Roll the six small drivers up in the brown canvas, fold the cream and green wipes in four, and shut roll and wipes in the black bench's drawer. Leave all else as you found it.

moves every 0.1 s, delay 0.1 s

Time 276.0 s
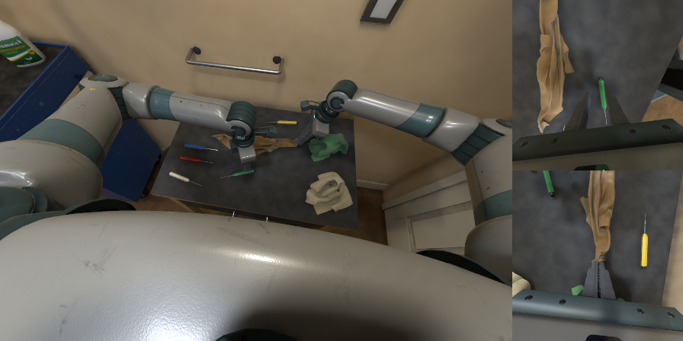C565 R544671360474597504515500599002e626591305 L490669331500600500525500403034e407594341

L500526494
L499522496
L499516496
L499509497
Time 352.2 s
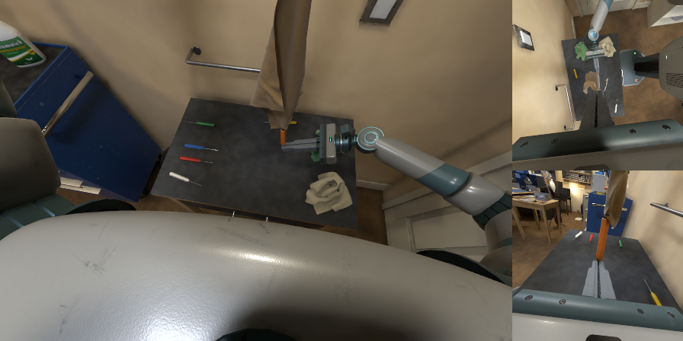C565 R523649341409538514515500599002e641608270 L516517343508600498485499401002e433481331

hold
hold
hold
hold
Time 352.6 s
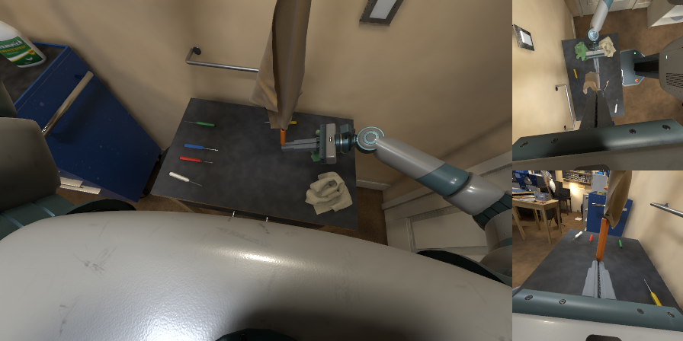C565 R523649341409538514515500599002e641608270 L516517343508600498485499401002e433481331

hold
hold
hold
hold
hold
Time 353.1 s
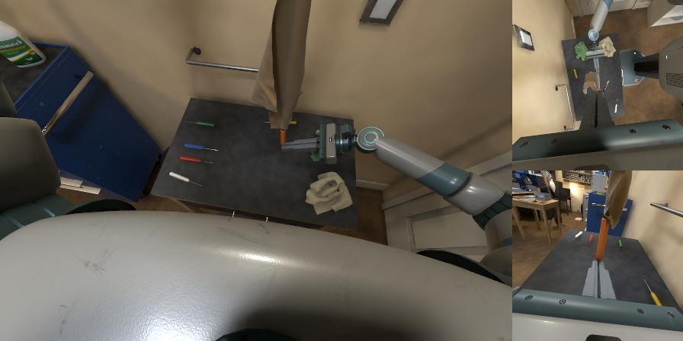C565 R523649341409538514515500599002e641608270 L516517343508600498485499401002e433481331

hold
hold
hold
hold
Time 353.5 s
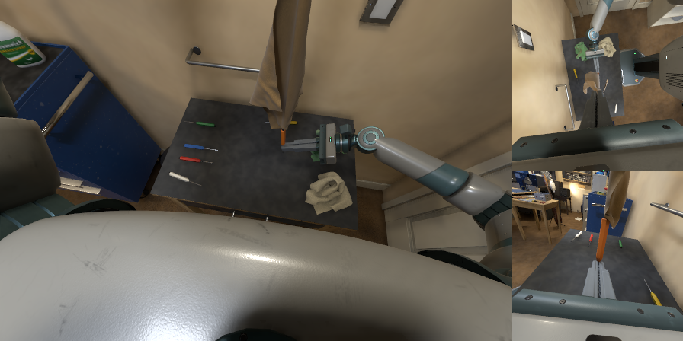C565 R523649341409538514515500599002e641608270 L516517343508600498485499401002e433481331

hold
hold
hold
hold
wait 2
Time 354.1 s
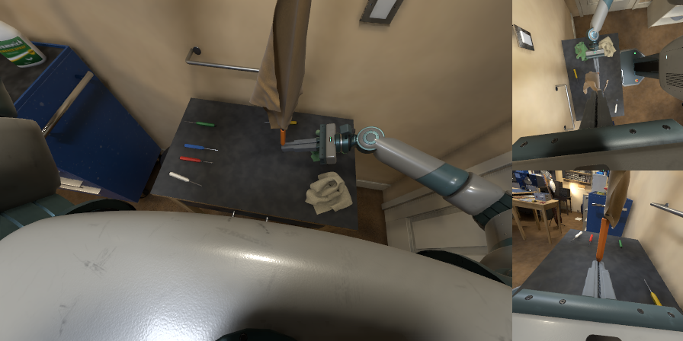C565 R523649341409538514515500599002e641608270 L516517343508600498485499401002e433481331

hold
hold
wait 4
R499502499
R499503499 L498496499
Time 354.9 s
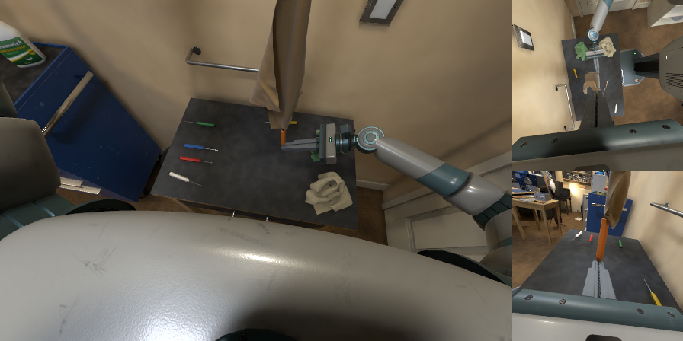C565 R523649341409538514515500599002e641608270 L516517343508600498485499401002e433481331

L498495499
R500504499 L498493499
R500505498499500498500 L498491498
R500506498499500497500 L498490498
R500507498 L498490498
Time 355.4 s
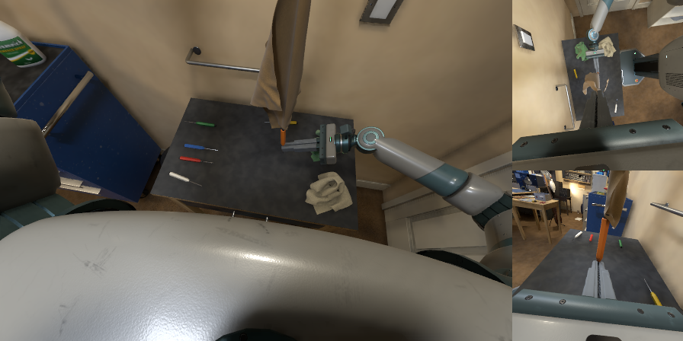C565 R523650341409538514515500599002e641608270 L516516343508600498485499401002e433481331

R501508498500500496500 L498490499
R501508498 L498489499
R501509498499500496500 L499489499
R500509498 L499488498
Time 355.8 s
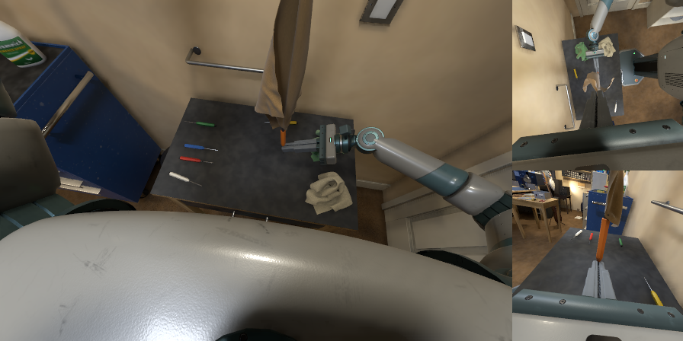C565 R523651341409539514515500599002e641608270 L516514343508600498485499401002e434480330

R501510497499499496500 L498488498
R501510497 L498487499
R500508498499500496500 L498488499
R499503499 L498495499500500500500
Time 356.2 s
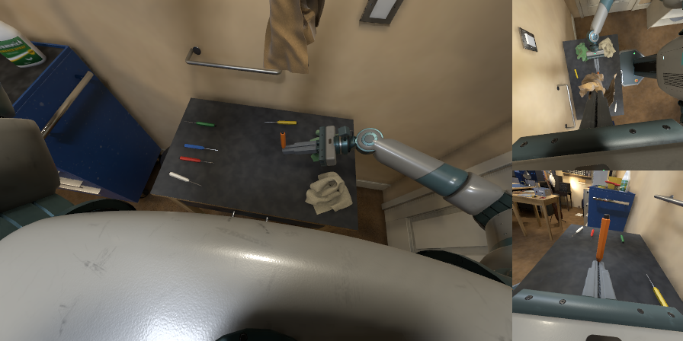C565 R524654340410543513515500599002e641608270 L516510342508600498485499401002e435479329

R500502499500500498500 L498496499
L498496499
R499500499
hold
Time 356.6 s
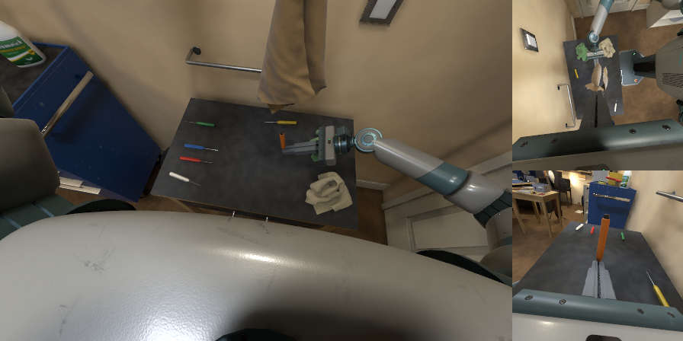C565 R524655340411544513515500599002e641607271 L516509342508600498485499401002e435479329

hold
hold
hold
hold
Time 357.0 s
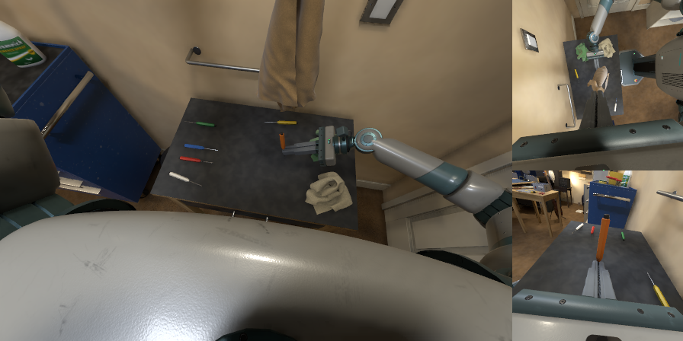C565 R524655340411544513515500599002e641607271 L516509342508600498485499401002e435479329

R499499499
hold
hold
hold
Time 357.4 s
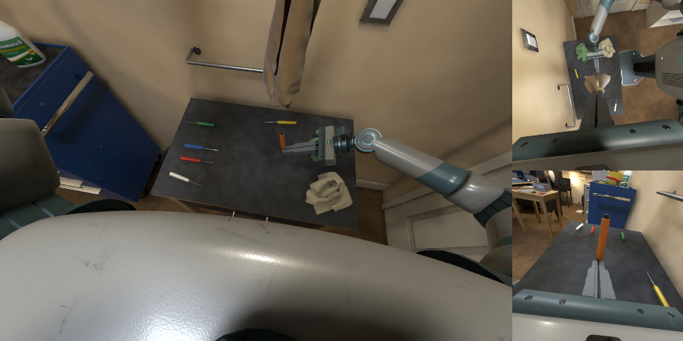C565 R524655340411544513515500599002e641607271 L516509342508600498485499401002e435479329

hold
hold
hold
hold
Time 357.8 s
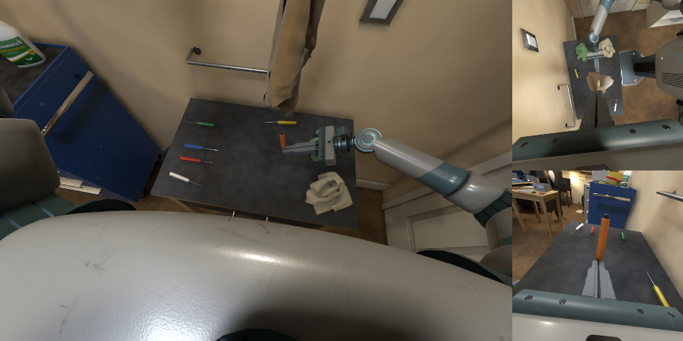C565 R524655340411544513515500599002e641607271 L516509342508600498485499401002e435479329

hold
hold
hold
hold
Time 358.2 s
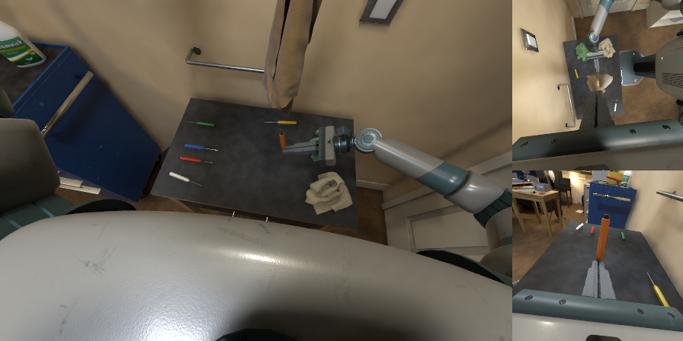C565 R524655340411544513515500599002e641607271 L516509342508600498485499401002e435479329

hold
hold
hold
hold
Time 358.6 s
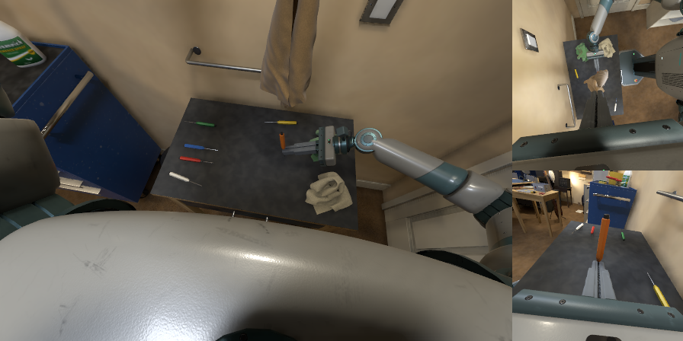C565 R524655340411544513515500599002e641607271 L516509342508600498485499401002e435479329

hold
hold
hold
hold
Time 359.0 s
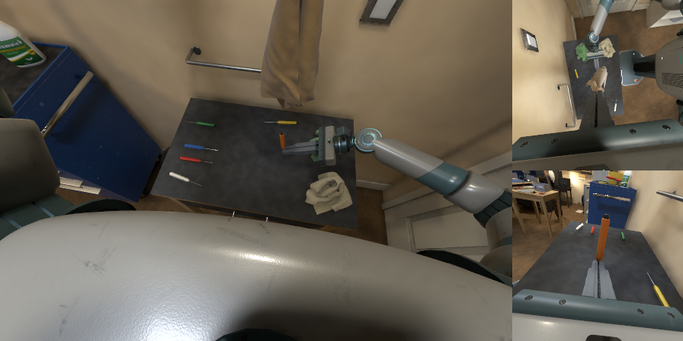C565 R524655340411544513515500599002e641607271 L516509342508600498485499401002e435479329

hold
hold
hold
hold
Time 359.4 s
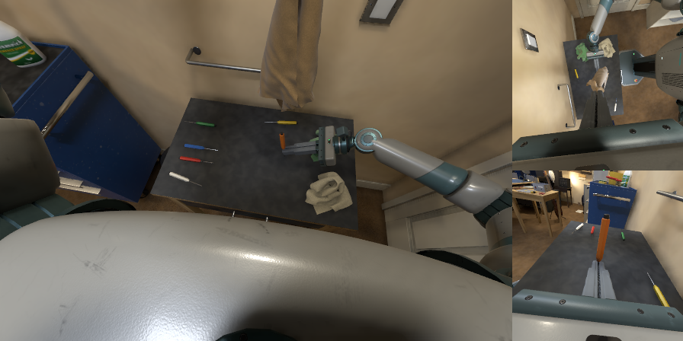C565 R524655340411544513515500599002e641607271 L516509342508600498485499401002e435479329

hold
hold
hold
hold
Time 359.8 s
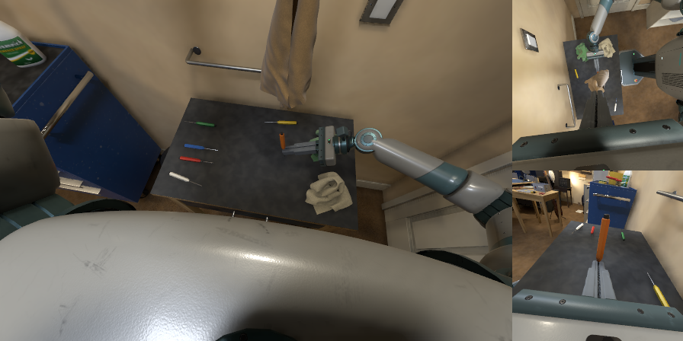C565 R524655340411544513515500599002e641607271 L516509342508600498485499401002e435479329

hold
hold
hold
hold
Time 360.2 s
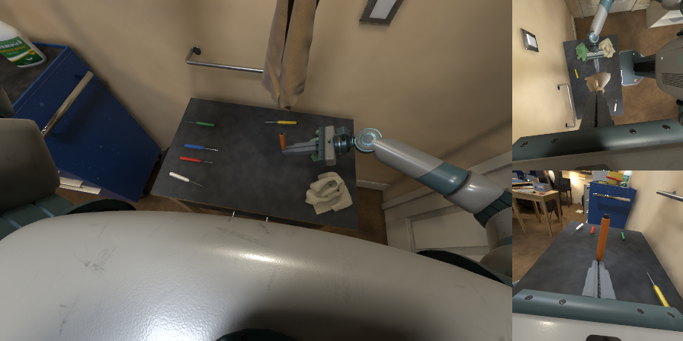C565 R524655340411544513515500599002e641607271 L516509342508600498485499401002e435479329

hold
hold
hold
hold
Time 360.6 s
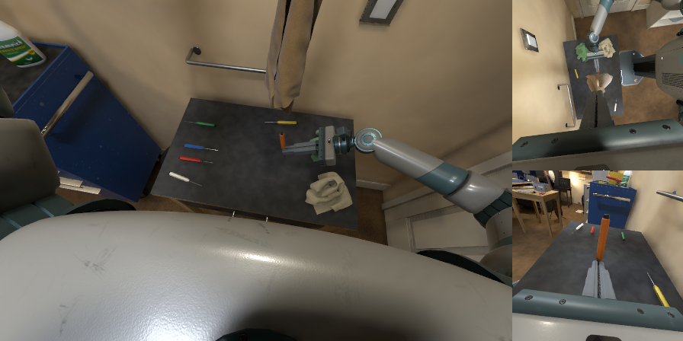C565 R524655340411544513515500599002e641607271 L516509342508600498485499401002e435479329

hold
hold
hold
hold
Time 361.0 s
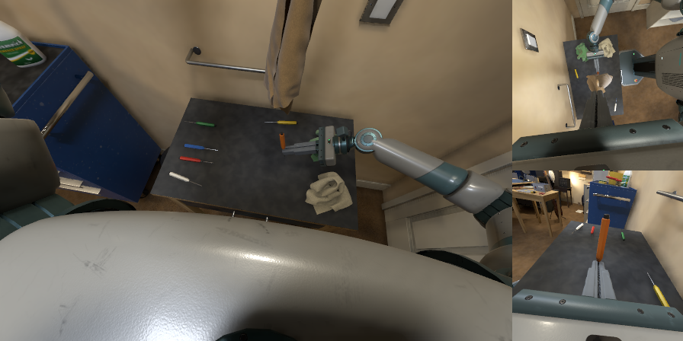C565 R524655340411544513515500599002e641607271 L516509342508600498485499401002e435479329

hold
hold
hold
hold
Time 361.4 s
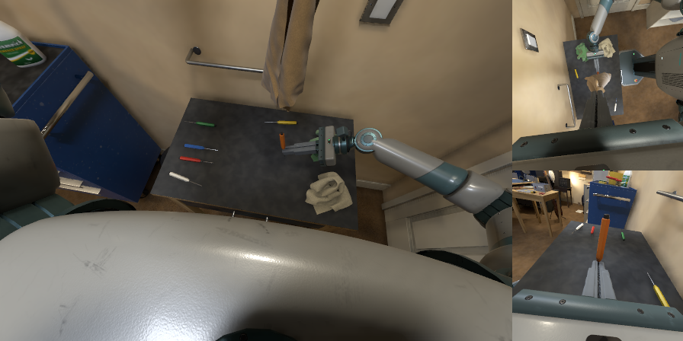C565 R524655340411544513515500599002e641607271 L516509342508600498485499401002e435479329

hold
hold
hold
hold
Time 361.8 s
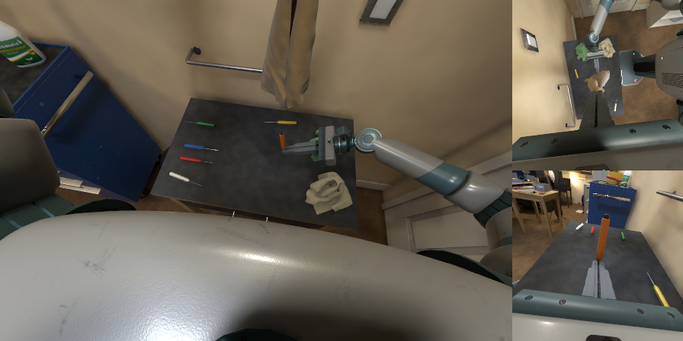C565 R524655340411544513515500599002e641607271 L516509342508600498485499401002e435479329

hold
hold
hold
hold
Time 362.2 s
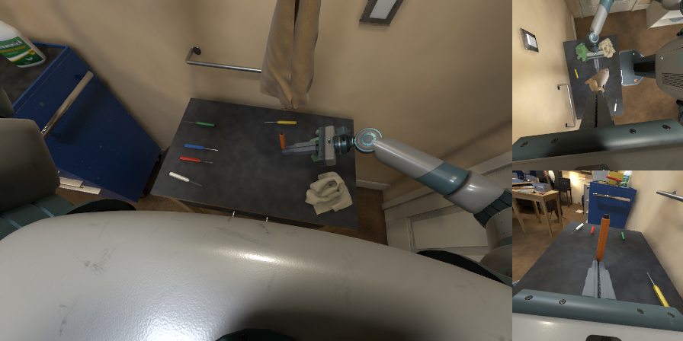C565 R524655340411544513515500599002e641607271 L516509342508600498485499401002e435479329

hold
hold
hold
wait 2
R501499499499503498500 L495500500e496498498
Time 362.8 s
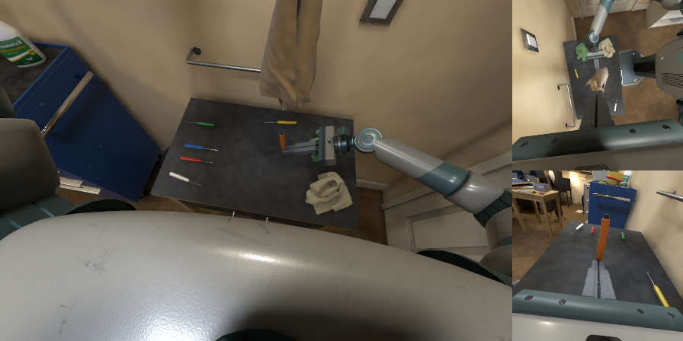C565 R524655340411544513515500599002e641607271 L516509342508600498485499401002e435479329

R503500499497506495500 L491502500e491496496
R507501498495510490500 L485503501e484495494
R509500497493513487500 L481505501e481498496
R510500497492515486500 L478506502
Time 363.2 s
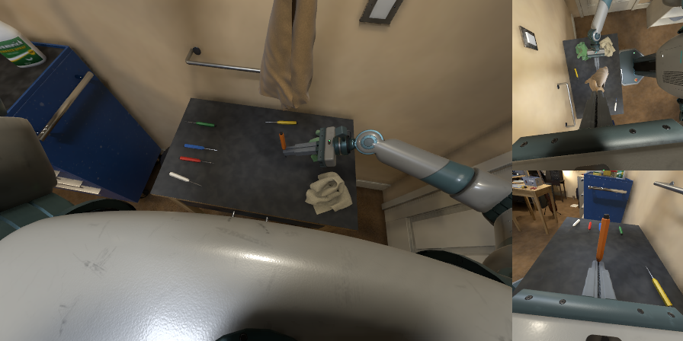C565 R526656340418553519525503597002e644601272 L512510343508600498485499401002e430477327

R510500497492516486500 L478506502
R511500497492516486500 L478506503
R512501497492517485500 L479506503
R513500498492517485500 L479507502
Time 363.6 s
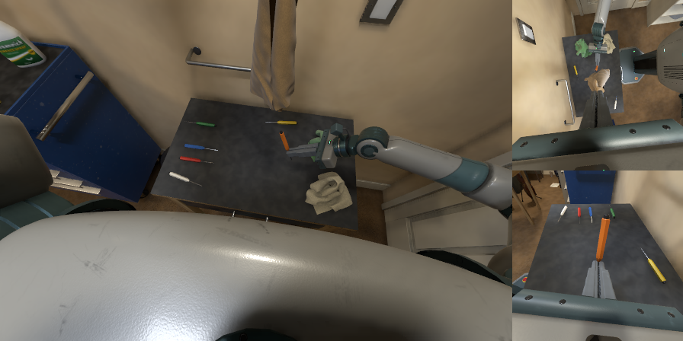C565 R530656339430566526540506591002e646598273 L506512344508600498485499401002e425478327

R513500498493517485500 L478507502
R513500497492517486500 L478507502
R513501496492517486500 L478507502e481507500
R512501496491517486500e486503522 L480509502
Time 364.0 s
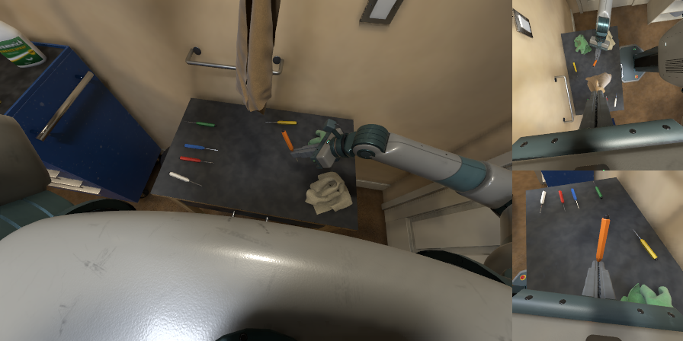C565 R534657338448579532558506581002e644600275 L499515345508600498485499401002e419481328

R511502495490517487500 L481511501
R510503495489517488500 L483513501
R510505494488517489500 L485515502
R508506494487517490500 L487517502
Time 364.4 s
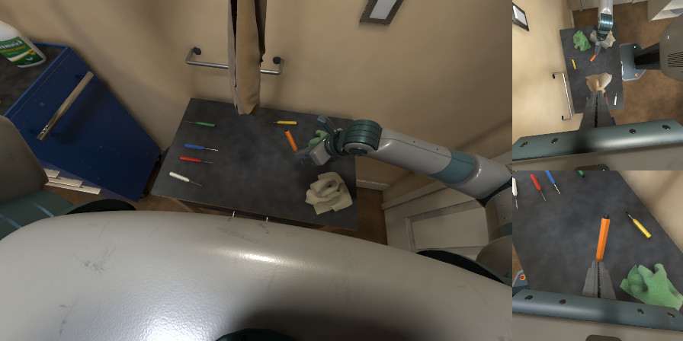C565 R539658336469590530576505565002e638602284 L493520346508600498485499401002e411484328

R508506494487517491500 L490518501
R507507494487517492500 L492519500
R505508494486517494500 L493519500
R504509494486517495500 L494520500
